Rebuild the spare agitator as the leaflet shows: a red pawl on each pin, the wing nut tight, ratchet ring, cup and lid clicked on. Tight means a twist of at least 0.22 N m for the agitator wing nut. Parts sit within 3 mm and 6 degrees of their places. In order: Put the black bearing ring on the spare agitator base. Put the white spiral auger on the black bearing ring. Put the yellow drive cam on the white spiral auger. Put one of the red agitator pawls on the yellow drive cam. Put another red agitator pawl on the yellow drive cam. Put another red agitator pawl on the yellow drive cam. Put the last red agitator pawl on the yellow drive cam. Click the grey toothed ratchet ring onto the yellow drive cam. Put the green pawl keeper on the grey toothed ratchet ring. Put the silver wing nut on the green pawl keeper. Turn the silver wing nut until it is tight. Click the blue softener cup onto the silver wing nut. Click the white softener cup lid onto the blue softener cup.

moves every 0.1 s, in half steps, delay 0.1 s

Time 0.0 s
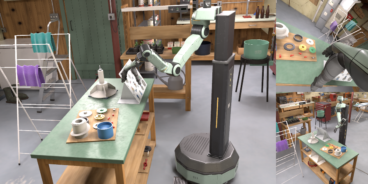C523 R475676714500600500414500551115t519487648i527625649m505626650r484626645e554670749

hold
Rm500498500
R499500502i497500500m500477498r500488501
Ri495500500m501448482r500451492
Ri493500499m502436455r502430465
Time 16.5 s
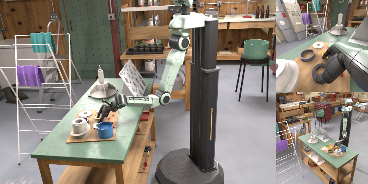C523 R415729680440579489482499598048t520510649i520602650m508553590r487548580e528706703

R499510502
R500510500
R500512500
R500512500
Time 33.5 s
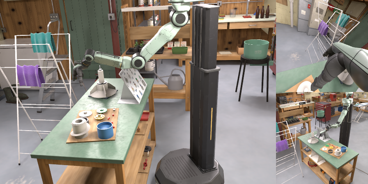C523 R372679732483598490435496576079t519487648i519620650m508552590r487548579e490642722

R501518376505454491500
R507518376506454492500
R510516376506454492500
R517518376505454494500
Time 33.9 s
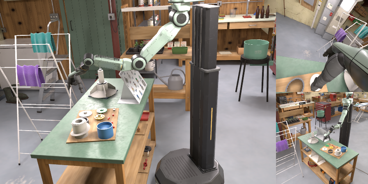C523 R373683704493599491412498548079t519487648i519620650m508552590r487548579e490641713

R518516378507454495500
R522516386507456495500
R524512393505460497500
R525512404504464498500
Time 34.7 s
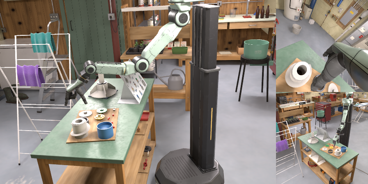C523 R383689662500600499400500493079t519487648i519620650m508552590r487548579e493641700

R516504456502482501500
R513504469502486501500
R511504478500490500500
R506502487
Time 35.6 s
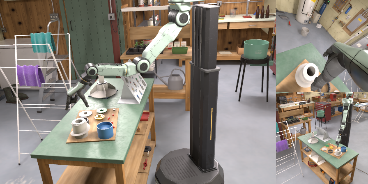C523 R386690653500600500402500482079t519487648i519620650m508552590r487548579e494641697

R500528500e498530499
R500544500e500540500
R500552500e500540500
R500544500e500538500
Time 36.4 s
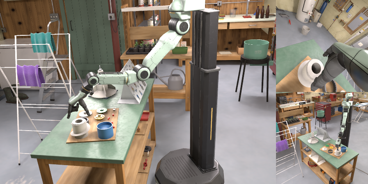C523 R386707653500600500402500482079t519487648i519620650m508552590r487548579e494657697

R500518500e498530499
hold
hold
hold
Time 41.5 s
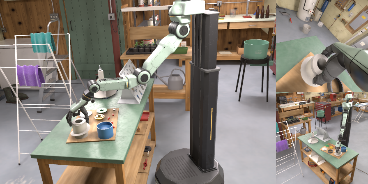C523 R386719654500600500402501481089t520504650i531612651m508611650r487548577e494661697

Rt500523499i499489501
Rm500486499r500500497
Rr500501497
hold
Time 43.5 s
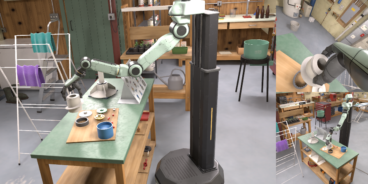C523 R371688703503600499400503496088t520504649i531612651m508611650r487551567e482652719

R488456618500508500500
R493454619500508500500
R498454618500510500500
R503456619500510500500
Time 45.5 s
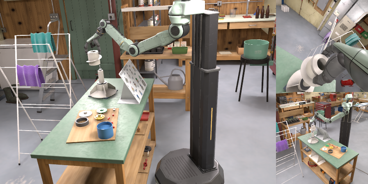C523 R398644824500600499403500524088t520504649i531612651m508611650r487551567e488634781

R525536536501502498500
R514546517
R506540505
R503530500
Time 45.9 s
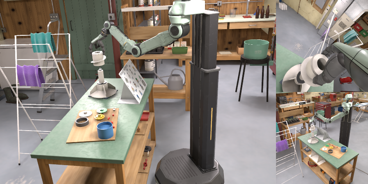C523 R403652831500600500403500524088t520504649i531612651m508611650r487551567e492639782

R503520500
R503508500
R501502498
hold
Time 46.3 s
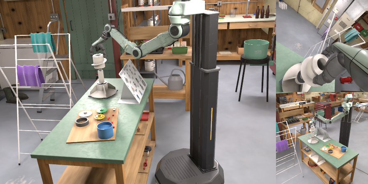C523 R403656831500600500403500525088t520504649i531612651m508611650r487551567e493640782

hold
hold
hold
hold
R503510500499500502500
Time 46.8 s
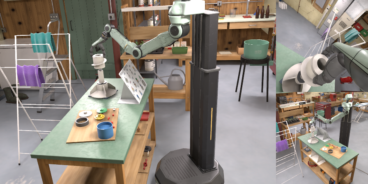C523 R403656831500600500403500525088t520504649i531612651m508611650r487551567e493640782

R503524500
R503526500
R501518498
R501516498
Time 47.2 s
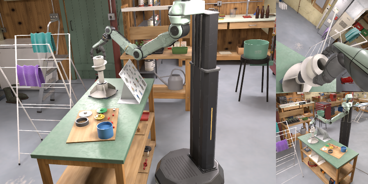C523 R404662831500600499403500525088t520504649i531612651m508611650r487551567e494643781

R501512498
R500510500
R500510500
R500510500
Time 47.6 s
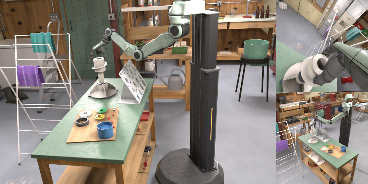C523 R403665831500600499403500525088t520504649i531612651m508611650r487551567e495645780

R501510498
R501514498
R501520498
R500526500499502502500
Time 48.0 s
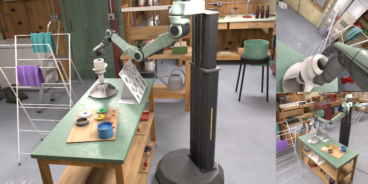C523 R404668831500600499403500525088t520504649i531612651m508611650r487551567e496646780

R500530500
R501536498
R500540497
R500544497
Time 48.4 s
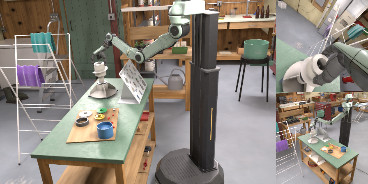C523 R404677831499600499403500525088t519504649i531612651m508611650r487551567e498650778

R500544500
R500542500
R501538498
R500530497
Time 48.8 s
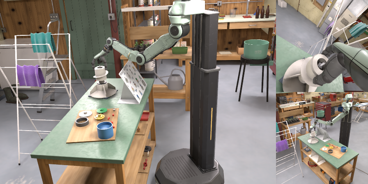C523 R404686831499600499403500525088t519504649i530611651m508611650r487551567e499653777

R498524499
R498516499
R501510498
R501506498t502524500i499491501
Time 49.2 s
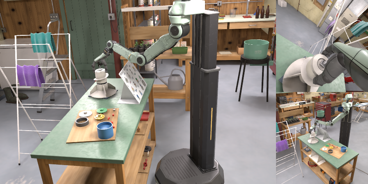C523 R403691831499600499403500525088t519503649i530611651m508610650r487551567e500654776

R500504500
R500502500
hold
hold
R500500497t501512501i500495501m500493500
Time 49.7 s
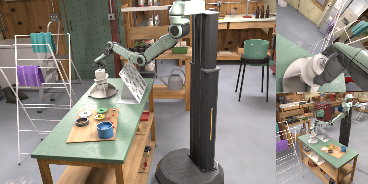C523 R403691831499600499403500525091t519502649i530612651m508611650r487551567e500654776

Rt500501500i500499500m500499500
Rt500499500i500501500m500501500
hold
Rt501500500i500501500m500501500
Rt501500500i500501500m500501500
R500500500t501498500i500503500m500503500
Rt500497500m500503500
Ri500501500m500502500
Rt500498500m500503500r500498505
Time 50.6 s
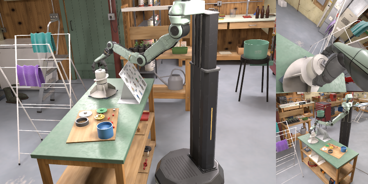C523 R403691830499600499403500525098t519499649i530616651m508615650r487551567e500654776

R500488500t500498500i500500499r500498506
R500468500t500498500i500501499r500500508
R494454485500498500500t500502500i500501499m500496500r500499509
R486452454501496498500i500497500
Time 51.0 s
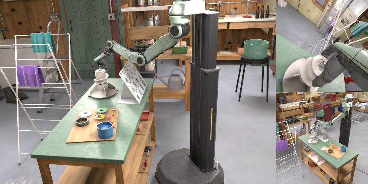C523 R403687830499600499403499525101t519496649i530616650m508617650r487550574e499653776

R474472424501492498500t500505501m500497500r500499503
R468510398498490499500t500499500i500499500r500500501
R469538386498490499500t500501500i500499500m500499500
R474546385500490500500t500510501i500495501m500494500r500500498
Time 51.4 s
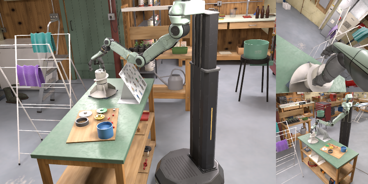C523 R397685812500600499402500519095t519499649i530613650m508614650r487549580e497657767

R479544384500490500500t501521501i500490501m500489500r500500496
R486542382498490499500t500498499i500501500m500501500r500500501
R492542381498490499500r500500502
R494542381500488500500
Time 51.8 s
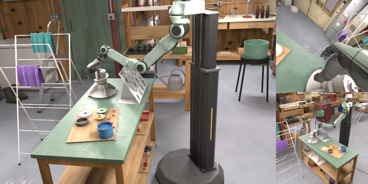C523 R393694787500600499401500512081t520508650i530609651m508609650r487548578e499665754

R500540381500488500500
R506538380500488500500
R513540381500488500500
R517540382498490499500
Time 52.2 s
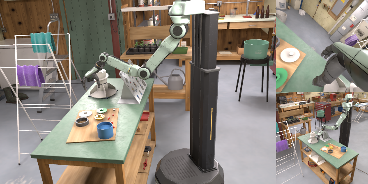C523 R393703760500600500400500503094t519500649i530613650m508613650r487549580e504673741

R524538383498490499500
R529536384499488502500
R534534390499488502500
R537530398500488500500
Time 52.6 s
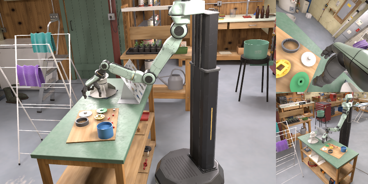C523 R399712734500600500400500495094t519500649i530613650m508613650r487549580e512679731

R537528408500488500500
R536524418498490499500
R532526430498492499500
R526534446497494500500
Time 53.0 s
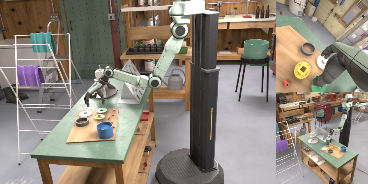C523 R407717714500600500401500487094t519500649i530613650m508613650r487549580e520683725

R518540466499496502500
R511542483500498500500
R505538494
R501530498
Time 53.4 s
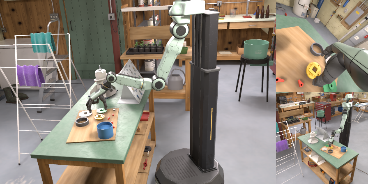C523 R410726708500600500401500484094t519500649i530613650m508613650r487549580e524685723

R500516500
R500506500
R500500500
hold
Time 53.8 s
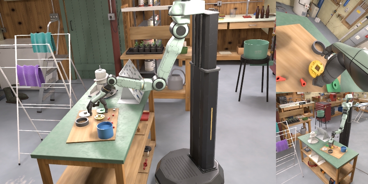C523 R410729708500600500401500484094t519500649i530613650m508613650r487549580e524685723

hold
hold
R502510501500498500500
R503520500500496500500
R503524500
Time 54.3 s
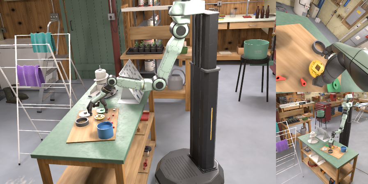C523 R410731708500600500401500483094t519500649i530613650m508613650r487549580e525686724

R502524501500498500500t500502500m500498500
R502522501t500505500i500497500m500495500
R502518501
R500512500i500497500
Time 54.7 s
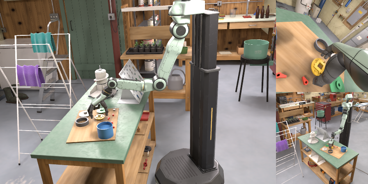C523 R411736708500600500402500482087t519504649i530611650m508609650r487549580e525686724

R500508500t500501500i500501500m501500500
Rt500505500i500499500m500498500r500500499
Rt500501500i501500500m500499500r500499500
Rt500501500i500496500m500498500
Rt500503500i500493500m500495500r500500501
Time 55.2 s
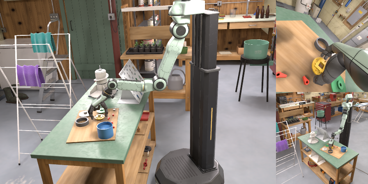C523 R411737708500600500402500482083t519507649i531610650m508607650r487548579e525686724

Rt500505500i500490500
Ri500491500m500495500
Rt500504500i500496500m500495500
Rt500502500i500500499m500499500
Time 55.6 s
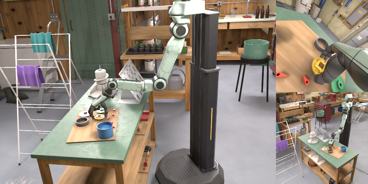C523 R411737708500600500402500482072t519510649i531600650m508602650r487548580e525686724

Rt501509500i500498500m500497500r500500497
Rt501514500i499495500m500495499r500500496
Rt501515499i499493500m500494499
Rt500516499i499491500m500491499r500500496
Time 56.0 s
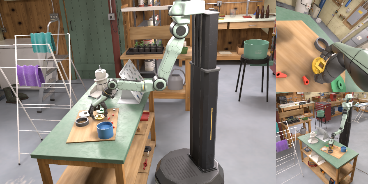C523 R411737708500600500402500482069t520512649i531601650m508601650r487548577e525686724

hold
Rr500500497
R500502500i499491499r500501497
R500498500
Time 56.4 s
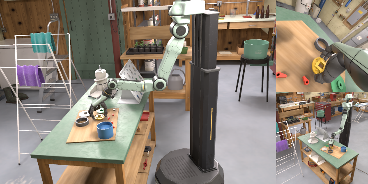C523 R411737708500600500402500482069t519512649i531600650m508600650r487549573e525686724

R500484500r500501497
R497466503
R490442512500502500500r500501497
R483428527500504500500
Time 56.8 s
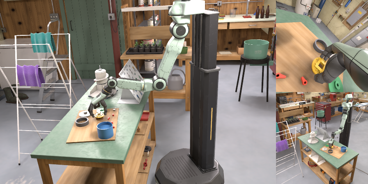C523 R410730709500600500402500483069t519512649i531600650m508600650r487550569e524685724

R467430558498508499500
R453440588498510499500r500501499
R449446603498512499500
R455448605501512498500
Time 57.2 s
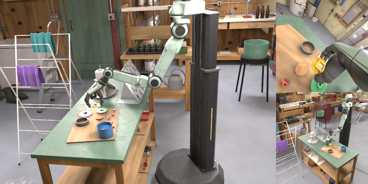C523 R401716726500600499401500490069t519512649i531600650m508600650r487551568e514680729

R460446607501512498500
R466446607500512500500
R473446608500512500500
R476444610502512501500
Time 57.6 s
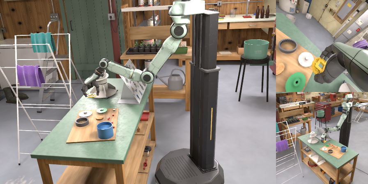C523 R394705750501600499400501499069t519512649i531600650m508600650r487551568e504673739

R482444612502512501500
R489444610502512501500
R495442610500510500500
R499442608500510500500
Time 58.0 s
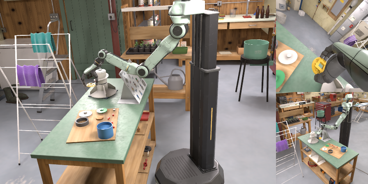C523 R391692775501600498400501507069t519512649i531600650m508600650r487551568e497665751

R505440610503510500500
R510442610503510500500
R514440608502510501500
R520440605500510500500
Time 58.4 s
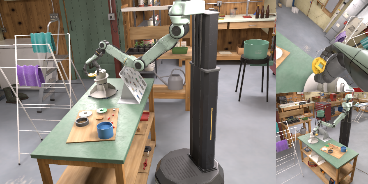C523 R393679799500600499401500515069t519512649i531600650m508600650r487551568e494656763

R522442599500510500500
R524448590502510501500
R525454580503508500500
R525460570503506500500
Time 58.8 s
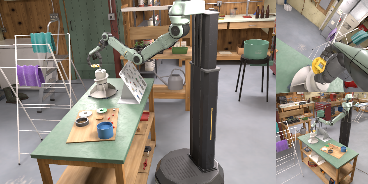C523 R398668819500600499402500522069t519512649i531600650m508600650r487551568e493648774

R523480560502506501500
R520504551
R514526533501502498500
R507536514501502498500
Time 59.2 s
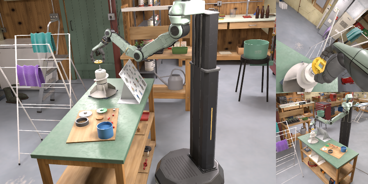C523 R403668830500600500403500524069t519512649i531600650m508600650r487551568e495646779

R502532501
R501522498
R501510498
hold
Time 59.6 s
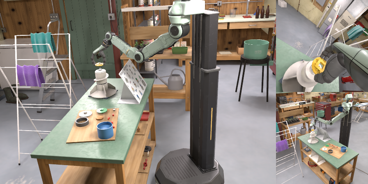C523 R403673831500600500403500525069t519512649i531600650m508600650r487551568e496648779

hold
hold
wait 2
R500508500499500502500
R500518500
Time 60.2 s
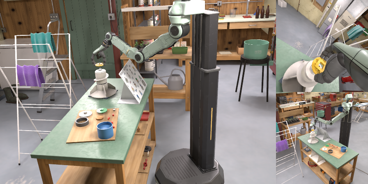C523 R403673831500600500403500525069t519512649i531600650m508600650r487551568e497648779

R500526497
R500528497
R498528499
R500524500
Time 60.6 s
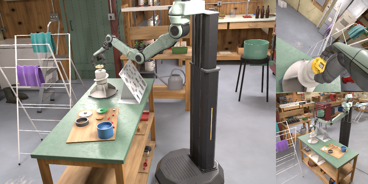C523 R403679830500600500403500525069t519512649i531600650m508600650r487551568e498650778

R500518500
R501514498
R501512498
R500510500
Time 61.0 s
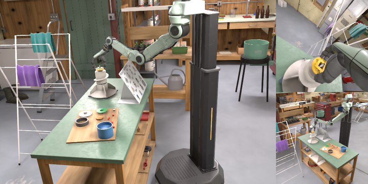C523 R403683830500600500403500525069t519512649i531600650m508600650r487551568e498652777

R500508500t502516499
R498506499
hold
hold
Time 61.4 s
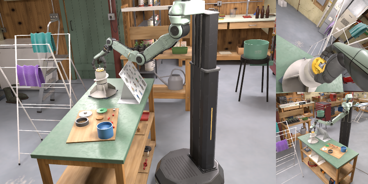C523 R403685831500600500403500525069t519512649i531600650m508600650r487551568e499652777

hold
Rt501508499i500496500m500496499
Rt500501500i500500501m500499500
Rt500499500i500501500m500501500
Rm500501500
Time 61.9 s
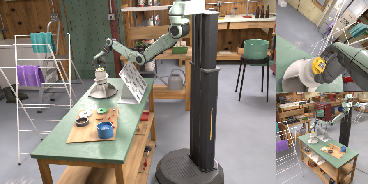C523 R403685831500600500403500525071t519510649i531600650m508600650r487551568e499652777

Ri500501499m500501500
Rt500499500i500502500m500502500
Rt500495500i500505500m500505500r500500501
Ri500505500m500505500r500498506
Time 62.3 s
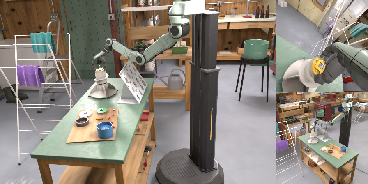C523 R403685830500600500403500525074t519509649i531602650m508602650r487551568e499652777

Rr500499506
Rr500499506
R503492500r500499506
R503480500r500499505
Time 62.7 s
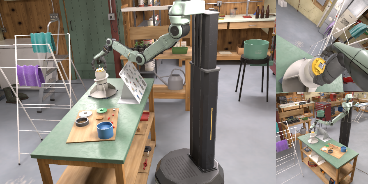C523 R403684830500600500403500525082t519505649i531606650m508606650r487550574e499652777

R500466500r500499504
R500452500
R500448500t501501500
R500452500
